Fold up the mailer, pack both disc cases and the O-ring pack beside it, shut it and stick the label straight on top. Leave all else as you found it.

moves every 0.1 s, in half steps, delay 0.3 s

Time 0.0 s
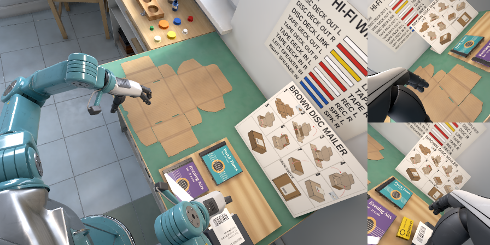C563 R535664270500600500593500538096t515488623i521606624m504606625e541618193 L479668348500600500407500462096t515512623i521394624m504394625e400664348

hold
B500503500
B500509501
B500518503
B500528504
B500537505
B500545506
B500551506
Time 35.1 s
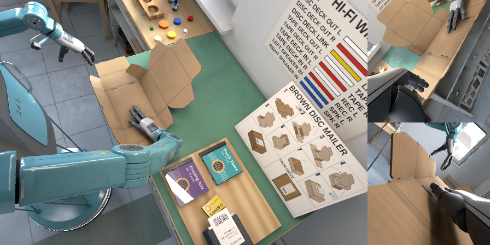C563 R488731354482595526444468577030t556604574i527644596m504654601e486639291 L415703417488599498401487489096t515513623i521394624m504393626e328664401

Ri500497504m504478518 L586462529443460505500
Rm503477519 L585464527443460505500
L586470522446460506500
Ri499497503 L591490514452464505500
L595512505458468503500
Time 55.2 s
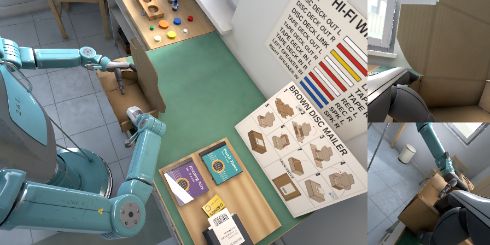C563 R479713353496600507453492588020t516537622i521571625m504572625e482649262 L475714401559551437419532451096t527513623i520406626m504393626e366676395

Rm500488496 Lt468493498
Rt501515494i499480494m500487496 Lt467493498
Rt501516494i500479494 Lt468493498
Rt501516493 Lt469494498i501504501
Rt501517493i500481494
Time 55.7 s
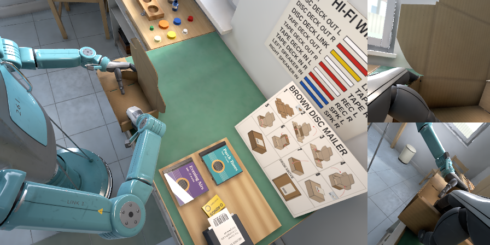C563 R479713353496600507453492588019t516537622i520571625m504571625e482649262 L475714401559551437419532451096t527513623i520406626m504393626e366676394

Rt501517492m500490496 Lt469493498
Rt501520491i499479493m500487496
Rt502520491i499479493
Rt502521490i499480492m501488496
Rt502521490i499481493m501490497
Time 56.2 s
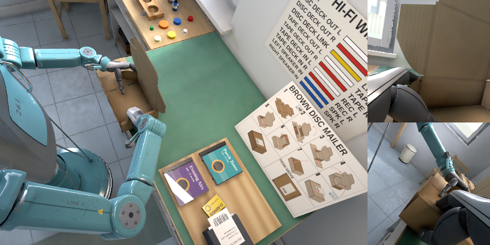C563 R480713352497600507453492588011t516540621i521566624m504566624e482649262 L475714401559551437419532451096t527513623i521405626m504393626e366676395

Rt502522489i500480492m501489496 Lt470493499
Rt502524488i500479492m500488496
Rt503525487i499478491m500488495 Lt471493499
Rt502526486m500487495
R503502498t503527485i499478490
R505500501i503477490
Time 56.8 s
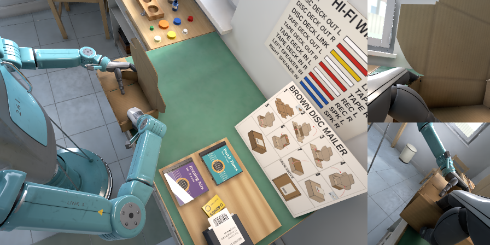C563 R480714352497600507453493588003t516543621i522561624m504561624e482649262 L475714401559551437419533451096t528513623i521405626m504393626e366676395

R505498501t503519491i504482493m501491496 Lt470493499
R504494502t501506498i501495499m500497499
R502488503t499500500i497500500m500501500 Lt469492499
R506470506497502499500t499499500i498501500
R508448509495502499500t499499499i499501499m500501499 Lt469492498
